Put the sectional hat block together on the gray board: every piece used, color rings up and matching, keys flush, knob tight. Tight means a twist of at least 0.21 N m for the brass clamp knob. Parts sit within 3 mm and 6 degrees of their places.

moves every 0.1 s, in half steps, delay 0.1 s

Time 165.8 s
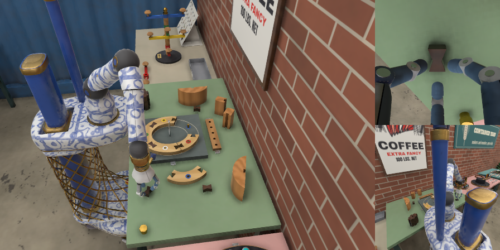C542 R450756434499600502560502420033t500476647i521512646m479512646e442631485

R499528502
R499516502
hold
hold
Rt500503500i498499500m502499500
Rt500505500i496498500m504498500
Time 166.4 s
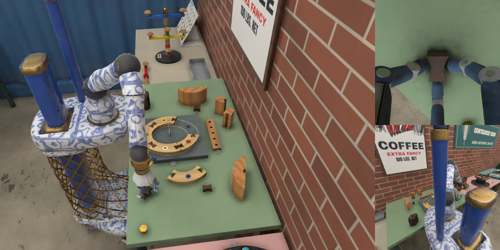C542 R450760434500600501560501420033t500476647i521512646m479512646e442633483

Rt500505500
Rt500505500i496498500m504497500
Rt500505500i496498500m504497500
Rt500505500i496498500m504497500
Rt500505500i496498500m504498500
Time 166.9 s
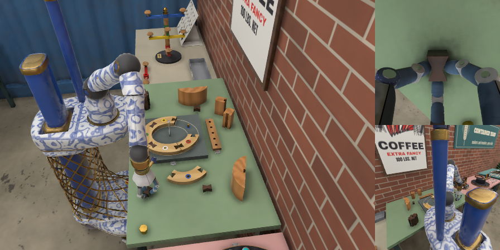C542 R450760434500600501560501420020t500483647i516509646m484509647e442633483

Rt500503500i496498500m505498500
Rt500506497i492495496m509495496
Rt500513492i483490489m517490489
R500500500t500519488i476486483m524486482
R500494500t500518489i477487484m523487483
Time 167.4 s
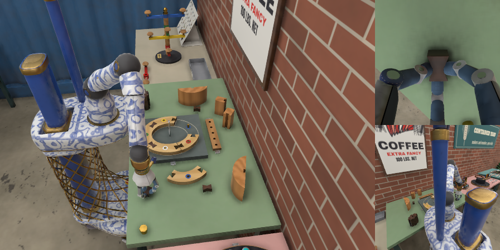C542 R450760434500600501560501420014t500486646i514508646m487507646e442633483

R500482500500502500500t500518490i478487485m522488485
R502464501500506500500
R504450508502512501500
R518450532502518501500
R532460562500524500500
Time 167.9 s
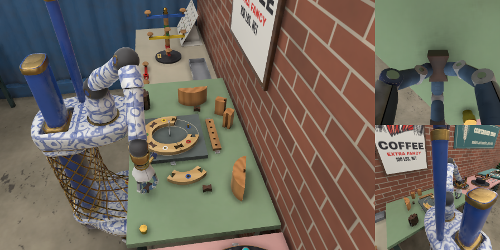C542 R451752435500600501555501416014t500486646i514508646m487507646e441629487

R542472582499526502500
R547480592500526500500
R550482594502524501500
R550482594502524501500
R550482594500524500500
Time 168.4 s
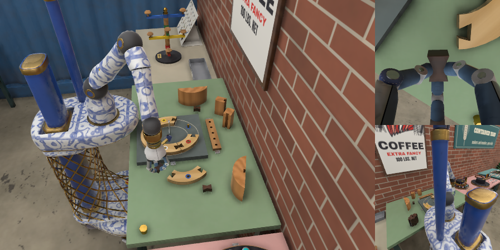C542 R463745458499600500534501406014t500486646i514508646m487507646e443621506

R550482594500526500500e504490578
R550482594503526500500e503494577
R550484594503524500500e498494570
R550484591500524500500
R545488585500524500500
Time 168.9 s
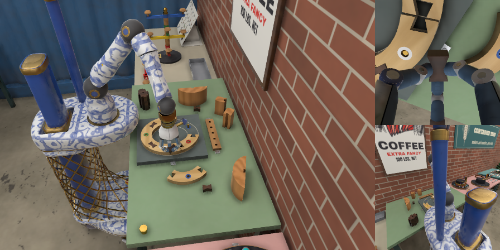C542 R478740485499600500509500400014t500486646i514508646m487507646e443618530

R534508563500522500500
R518530538501518498500
R509536518501512498500
R502532504500508500500
R500518500
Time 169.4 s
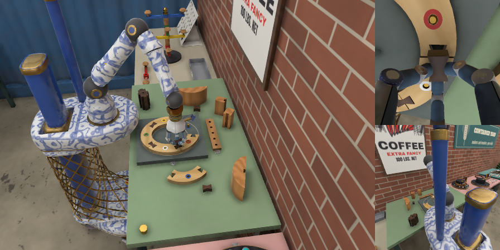C542 R483745495499600500495500400014t500486646i514508646m487507646e446621536

hold
R500498500501500498500
hold
R498500499501500498500
R496504499505500491500
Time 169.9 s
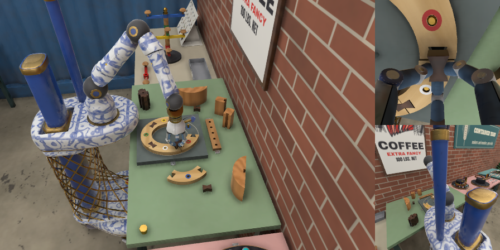C542 R483746495500600500494500400014t500486646i514508646m487507646e447622535

R492506501507502482500
R491506498507502482500
R496504499503502490500
R500504500501500496500
R499506502
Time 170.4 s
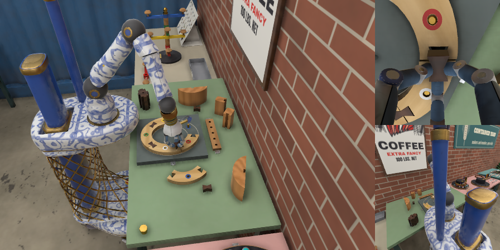C542 R482748495511599504493505400014t500486646i514508646m487507646e444619527

Rt500517491i478486485m521487486
R500502500
hold
R503500500500502500500
R504500498
